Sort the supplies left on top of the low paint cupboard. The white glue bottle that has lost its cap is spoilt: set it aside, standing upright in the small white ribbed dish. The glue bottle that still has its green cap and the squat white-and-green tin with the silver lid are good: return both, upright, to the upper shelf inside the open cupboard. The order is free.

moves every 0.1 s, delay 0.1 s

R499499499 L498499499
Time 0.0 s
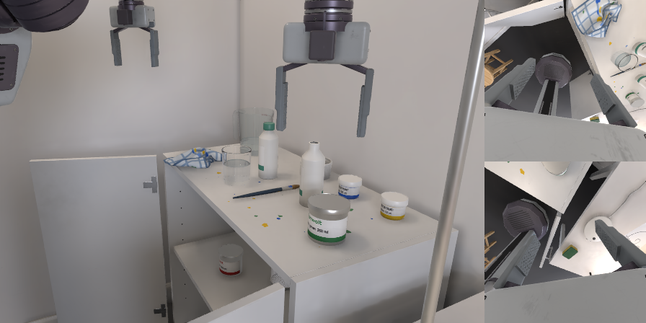C518 R530530387500600500595500468104e494431430 L430516517500600500595500468104e376441489

hold
R500500498499498499500
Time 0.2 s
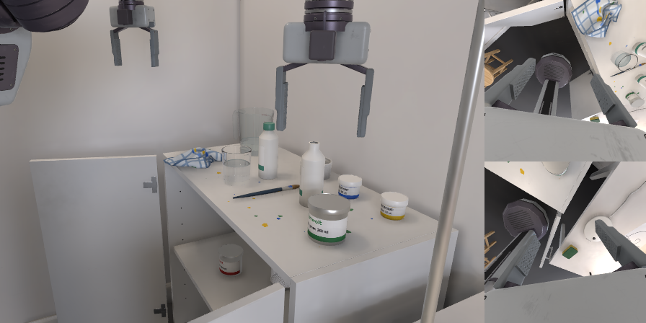C518 R530530387500600500595500468104e494431430 L430516517500600500595500468104e376441489

R502502497499496497500
R504504496498493496500
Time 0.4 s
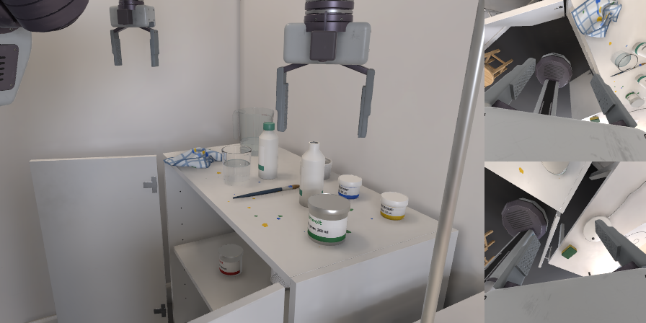C518 R530531387501600499595499470104e494431430 L430516517500600500595500468104e376441489

R507506494496490495500e500506507
R510507491494487493500e500508509
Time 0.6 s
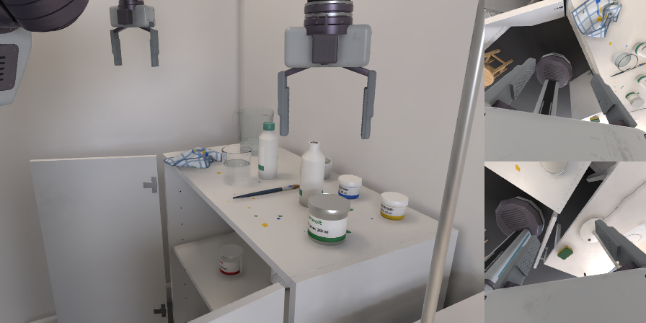C518 R531532386504600498597496475104e495432431 L430516517500600500595500468104e376441489

R512508489492485492500e500511511
R513508487490481492500e500513513 L498500498
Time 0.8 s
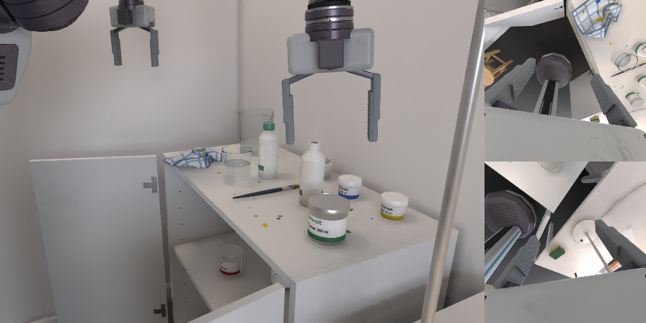C518 R534534384509599494598490485104e495433432 L430516517500600500595500468104e376441489

R515508484487478491500e499515514
R516507482485475491500e499517515
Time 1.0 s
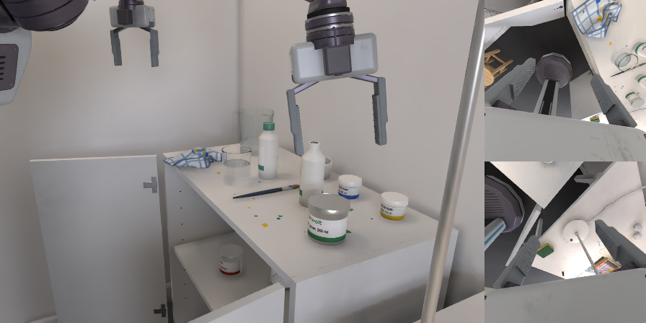C518 R537536382516598488599484500104e495436434 L430516517500600500595500468104e376441489

R517506480482472491500e499520517
R517503479478469492500e498522519
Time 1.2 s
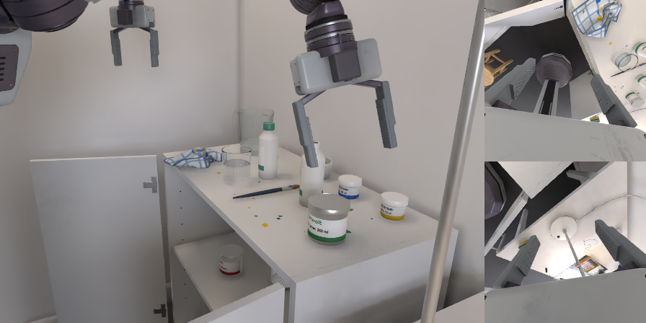C518 R541537378525595481596479520104e495439437 L430516517500600500595500468104e376441489

R517500477475467493500e499524518
R517497478472464495500e498525519
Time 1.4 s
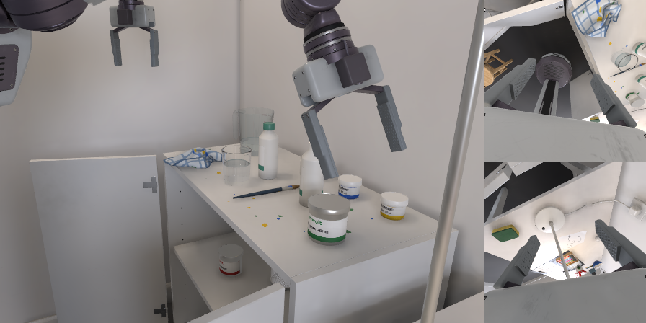C518 R545538373535589472587479544104e495443440 L430516517500600500595500468104e376441489

R516494479468462497500e498528518
R514491481464461498500e496530519
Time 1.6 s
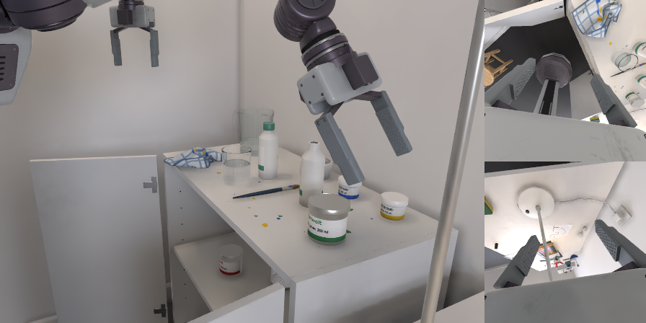C518 R548538369546582465572489569104e495448443 L430516517500600500595500468104e376441489

R513488485461460500500e496531517
R511485490458459502500e495534517
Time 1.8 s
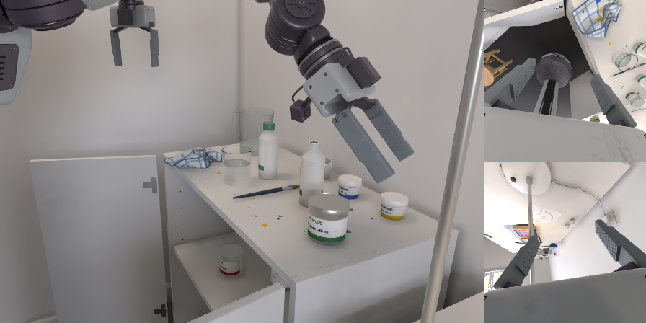C518 R551536365557572460549509586104e495453446 L430516517500600500595500468104e376441489

R509484495456459504500e495535516
R507484501453458506500e493536516
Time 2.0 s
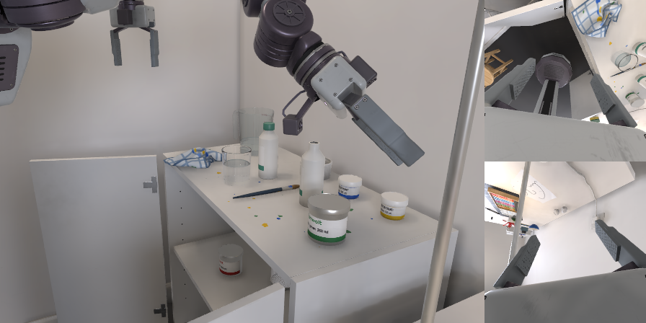C518 R554533364568561458523537590104e494459449 L430516517500600500595500468104e376441489

R507484509451458506500e492538515
R505486517450458506500e490538514
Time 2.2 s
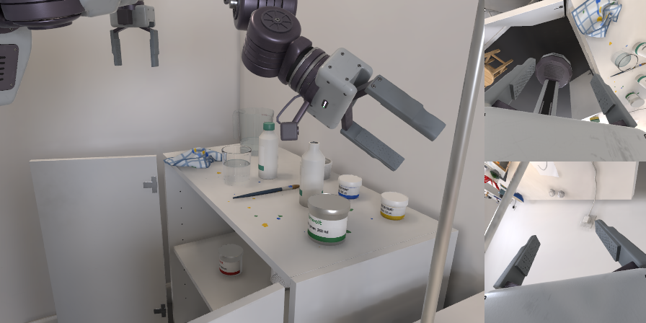C518 R556530365577550461495566575104e493465452 L430516517500600500595500468104e376441489

R504488525448458506500
R503490534447457506500
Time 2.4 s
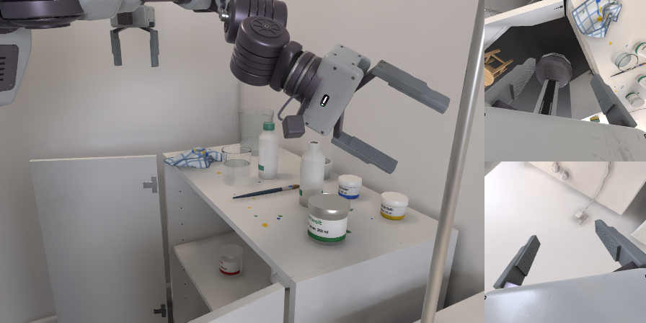C518 R557527369586541469473587541104e492472454 L430516517500600500595500468104e376441489

R501494543448457505500
R500499554448455504500e476544515
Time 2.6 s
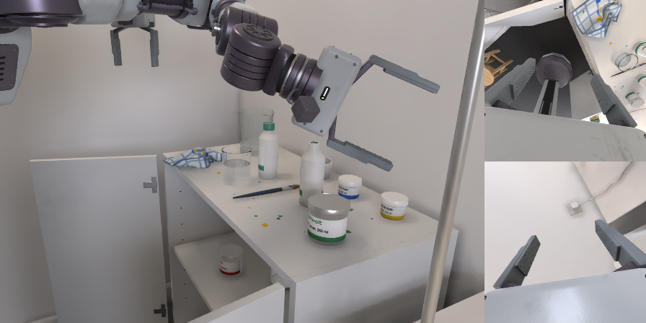C518 R558526377591536481463593497104e489481457 L430516517500600500595500468104e376441489

R497507566448453502500e466551516
R493515577449451500500e459552515
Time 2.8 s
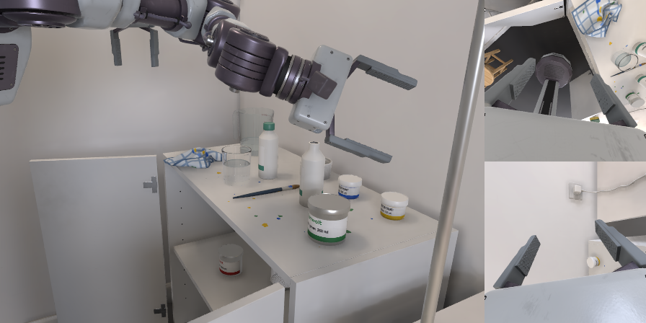C518 R558527388593536498468582452104e485489460 L430516517500600500595500468104e376441489

R486523584453449498500
R478530582460453498500
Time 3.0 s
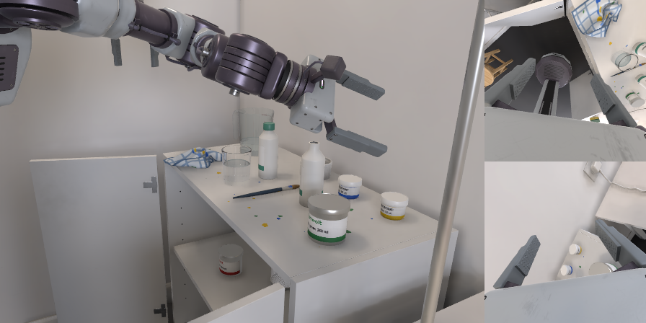C518 R556531405591539517491558419104e477500463 L430516517500600500595500468104e376441489

R472535575467456498500
R468535564473462498500
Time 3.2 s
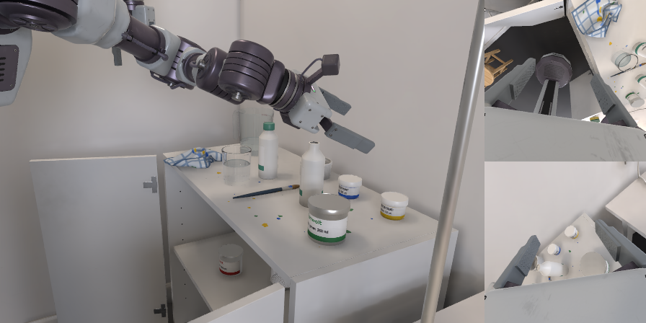C518 R552538422582546534520533408104e467510465 L430516517500600500595500468104e376441489

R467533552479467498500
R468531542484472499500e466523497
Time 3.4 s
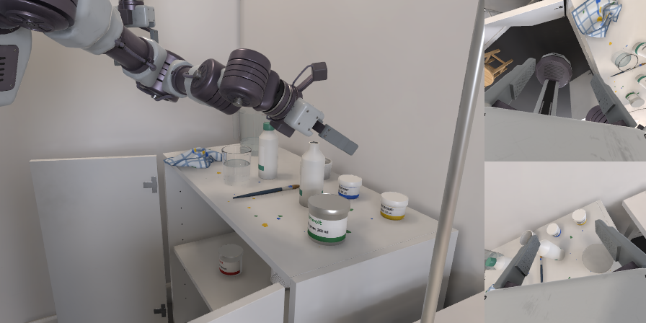C518 R545545434572553545544516412104e458517465 L430516517500600500595500468104e376441489

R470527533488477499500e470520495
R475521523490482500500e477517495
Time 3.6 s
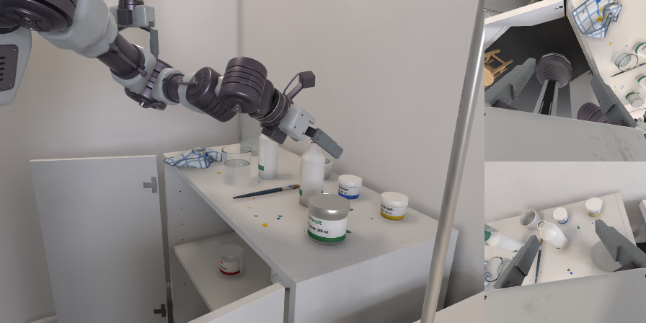C518 R539552442563558552560506420104e451521465 L430516517500600500595500468104e377441489

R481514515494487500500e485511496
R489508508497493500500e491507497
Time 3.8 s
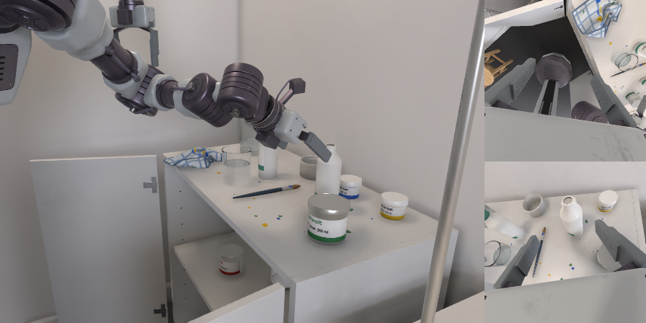C518 R534556447557561555569501428104e446525464 L430516517500600500595500468104e377441489

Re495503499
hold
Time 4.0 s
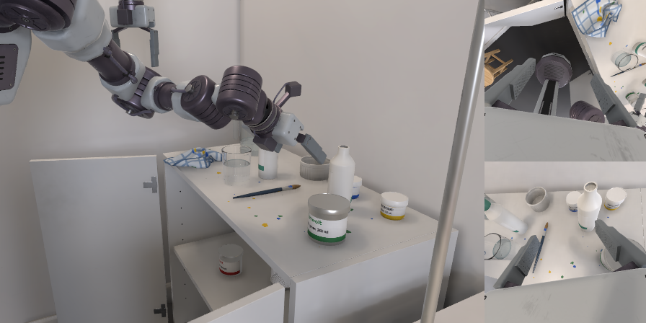C518 R533557448555562556572500430104e444526463 L430516517500600500595500468104e377441489

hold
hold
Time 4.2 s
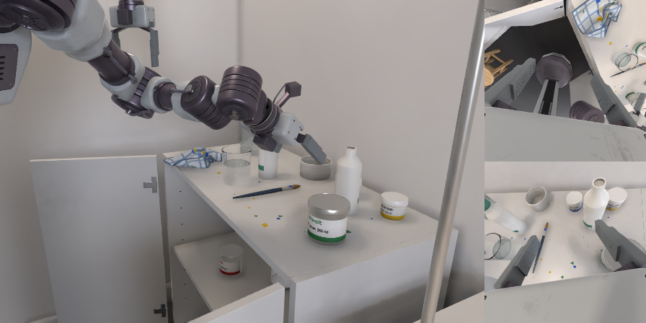C518 R533557448555562556572500430104e444526463 L430516517500600500595500468104e377441489

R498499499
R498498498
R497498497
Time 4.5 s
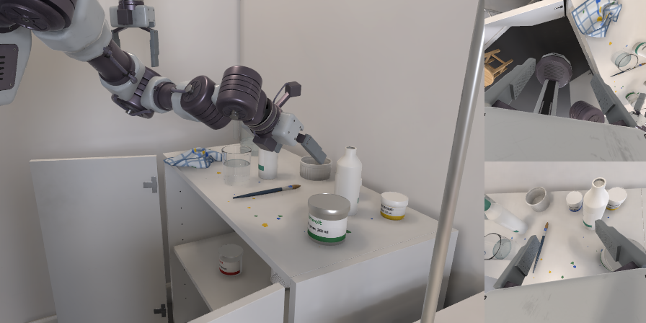C518 R533557448555562556572500430104e444526463 L430516517500600500595500468104e377441489

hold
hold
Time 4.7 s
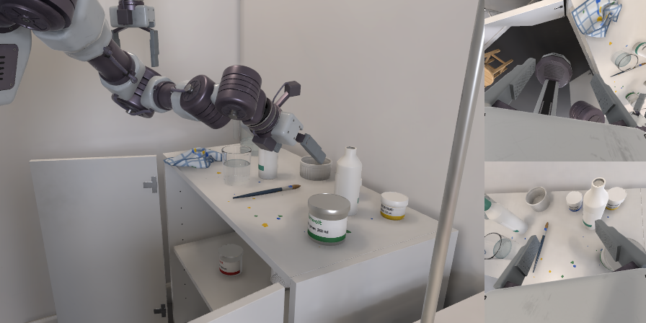C518 R532557448555562556572500430104e444525464 L430516517500600500595500468104e377441489

hold
R515505499501505499500
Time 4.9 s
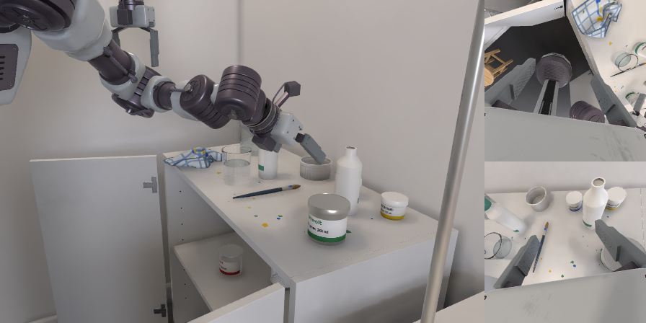C518 R532557448555562556572500430104e444525464 L430516517500600500595500468104e377441489

R532511497502510497500
R546516495503514496500
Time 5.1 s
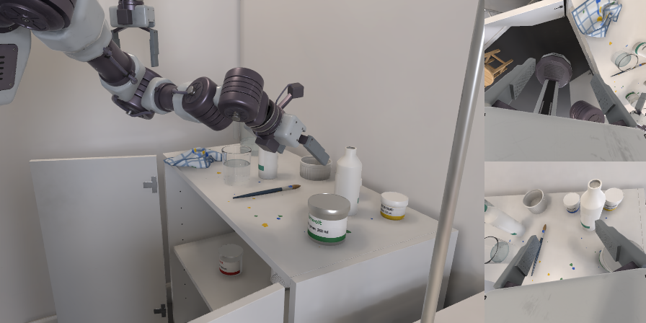C518 R536558448558561554569500427104e445526463 L430516517500600500595500468104e377441489

R551517495503515496500
R549521501502512497500
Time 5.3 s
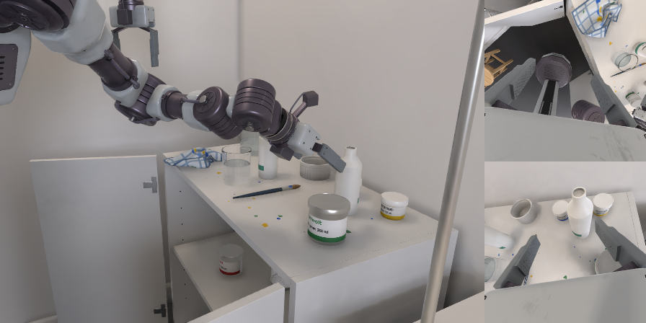C518 R547562447564558550561500421104e446529461 L430516517500600500595500468104e377441489

R541523508501507498460
R531521512501504498460
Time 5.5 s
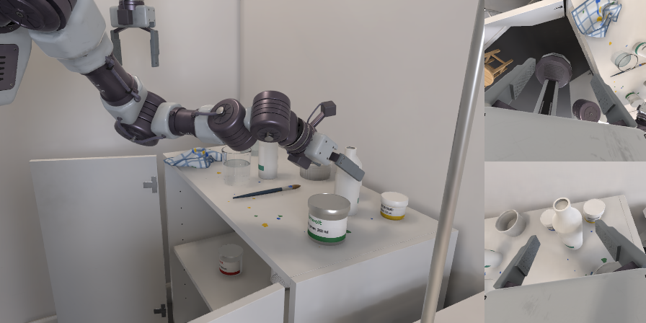C518 R557567447569557545555500416104e447539453 L430516517500600500595500468104e377441489

R521516512501502499460
R510509507500501499460
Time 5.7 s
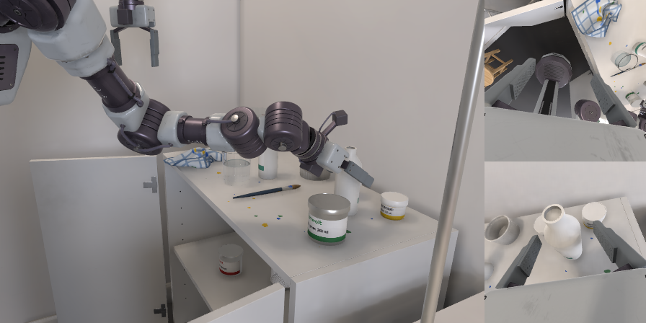C518 R563571450570556544553500415092e450542449 L430516517500600500595500468104e376441489

R503502501500500499460
R499499499500500500460
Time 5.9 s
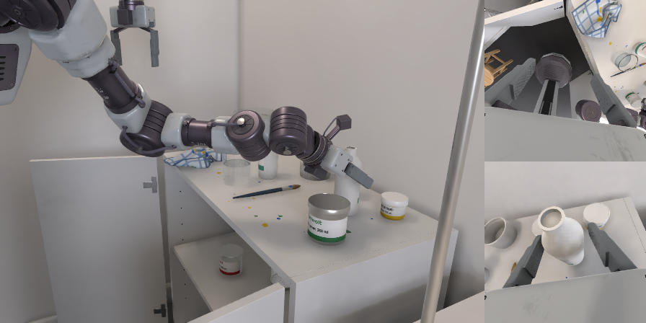C518 R565573451570556544553500415074e451543448 L430516517500600500595500468104e376441489

R499498499500500500460
R499499499500500500460
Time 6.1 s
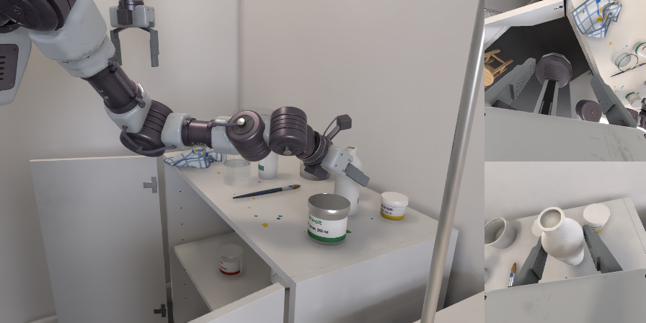C518 R565572451570556544553500415056e451543448 L430516517500600500595500468104e376441489

R499499499500500500460
R499499499500500500490
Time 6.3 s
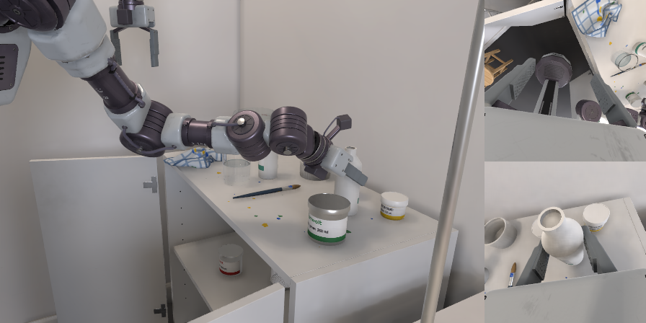C518 R565572451570556544553500415054e451543448 L430516517500600500595500468104e376441489

R499499499500500499490
R499499499500500500490
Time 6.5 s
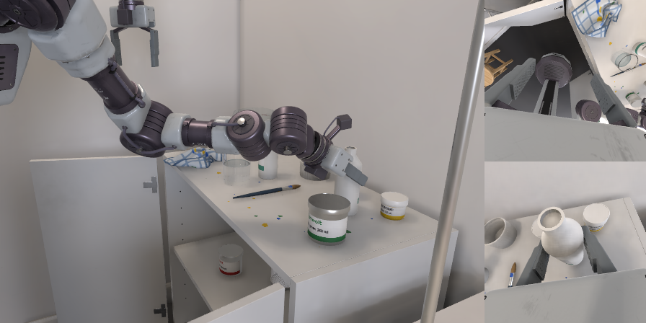C518 R565572451570556544553500415053e451543448 L430516517500600500595500468104e376441489

R499499500500500500500
hold
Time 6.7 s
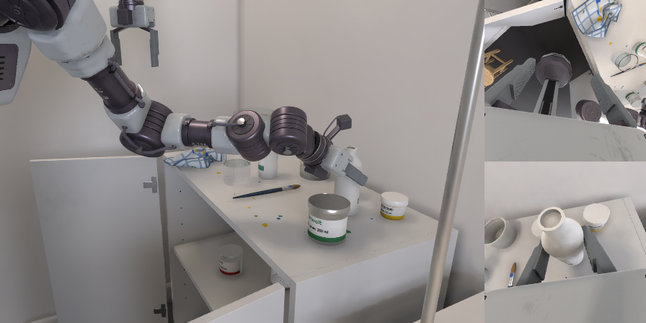C518 R565572451570556544553500415053e451543448 L430516517500600500595500468104e376441489

R498497500
R495487503500499500500
R491475508500497500500
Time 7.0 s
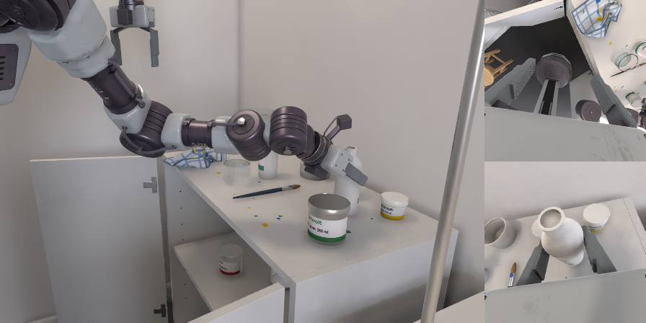C518 R565572451570556544553500415053e451543448 L430516517500600500595500468104e376441489

R481472520500493499500
R472477533500488499500
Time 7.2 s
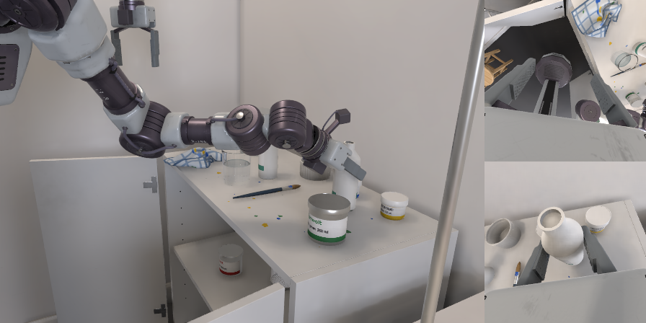C518 R564568453569556545554500416053e450544448 L430516517500600500595500468104e376441489

R470483545500484499500
R477486549501483500500
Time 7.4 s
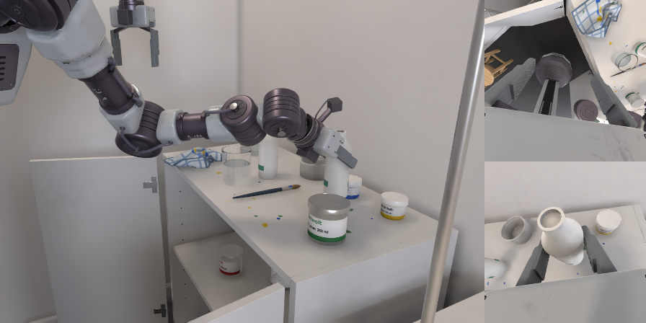C518 R558564460566556550561500421053e447543449 L430516517500600500595500468104e376441489

R488485551501482500500
R498482552500482500500
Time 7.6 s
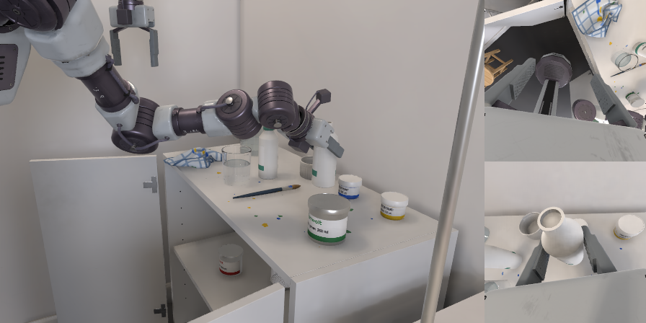C518 R553561470559556558570500428053e445542451 L430516517500600500595500468104e376441489

R504482552500482499500
R504486552500483500500
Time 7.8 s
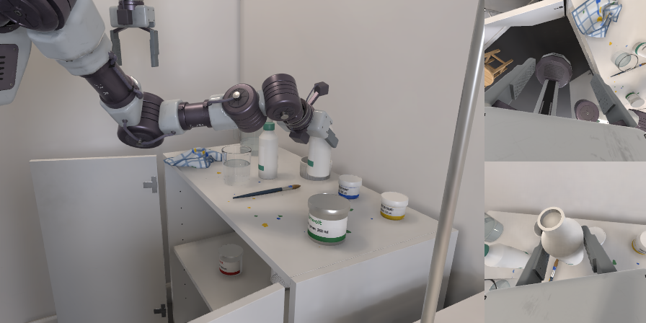C518 R553558481552556565578500438053e449540452 L430516517500600500595500468104e376441489

R503490551501485500500
R501495550501486499500
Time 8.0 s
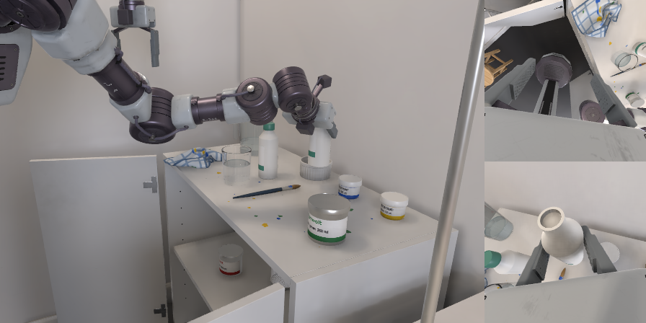C518 R554556492543556570585500448053e454537453 L430516517500600500595500468104e376441489

R500498543501488499500
R499500533500491500500
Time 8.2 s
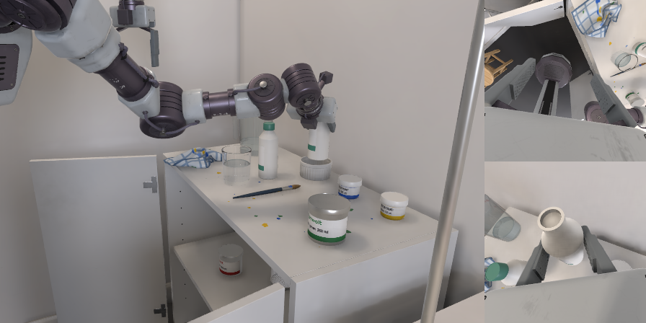C518 R555555502536556575590500457053e459534454 L430516517500600500595500468104e376440489

R498499518500495500500e510493502
R498499505
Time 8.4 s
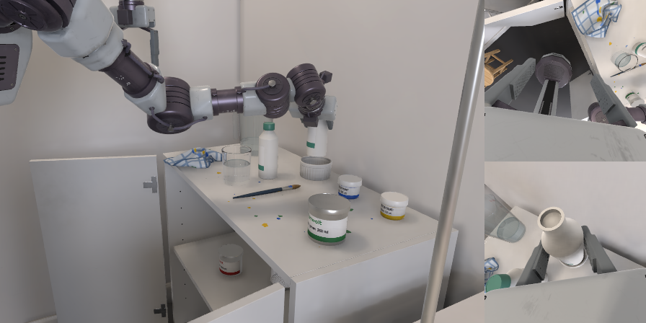C518 R555556510530556577593500463053e462532454 L430516517500600500595500468104e376440489

hold
hold
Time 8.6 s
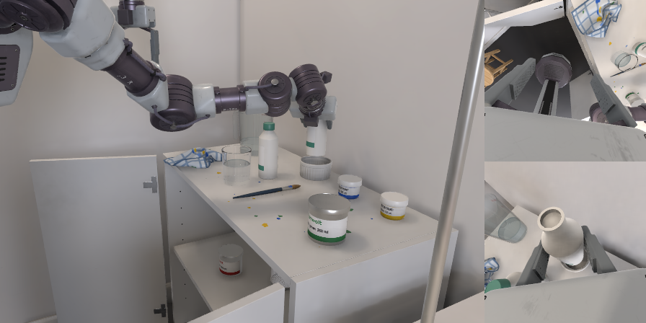C518 R555556512529556578594500465053e463531455 L430516517500600500595500468104e376441489

hold
R501509500
